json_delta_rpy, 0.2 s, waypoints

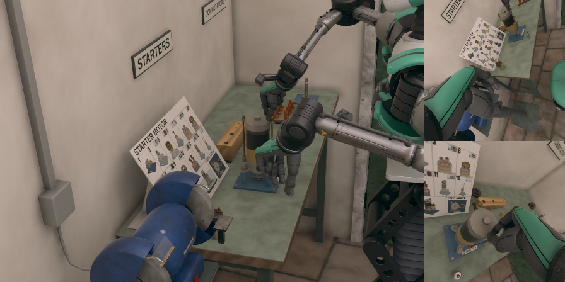R 427 -192 242, 1 0 -100, 69 -72 0, 0, tips 22 47 121, 17 52 124, 7 44 63, -10 41 57, -21 40 52. L 275 372 342, 0 -1 -100, -64 77 -1, 24, tips 15 -27 124, 23 -67 125, 6 -66 125, -10 -41 66, -21 -39 60. Base. Camera 75 1404 956, 29 -85 -44, -95 -30 -5

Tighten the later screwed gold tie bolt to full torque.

{"right": {"position": {"x": -3.7, "y": -2.7, "z": -0.6}, "rotation": {"roll": -0.1, "pitch": 0.3, "yaw": -0.5}, "grip": 0.01, "thumb": {"thumb_x": -3.0, "thumb_y": 17.0, "thumb_z": -9.0}, "index": {"index_x": 4.0, "index_y": -21.3, "index_z": -11.1}, "middle": {"middle_x": 0.0, "middle_y": 1.1, "middle_z": -0.5}, "ring": {"ring_x": -0.2, "ring_y": 0.2, "ring_z": -0.2}, "little": {"little_x": 0.4, "little_y": 0.1, "little_z": -0.1}}, "left": {"position": {"x": -1.9, "y": -1.7, "z": 0.9}, "rotation": {"roll": 0.1, "pitch": -0.1, "yaw": 0.0}, "thumb": {"thumb_x": -0.2, "thumb_y": 0.1, "thumb_z": 0.0}, "index": {"index_x": 0.0, "index_y": -0.1, "index_z": 0.0}, "middle": {"middle_x": 0.0, "middle_y": -0.1, "middle_z": 0.0}, "little": {"little_x": 0.3, "little_y": 0.0, "little_z": 0.1}}, "base": {"forward": -0.2, "left": -0.1, "turn_left": -0.1}}
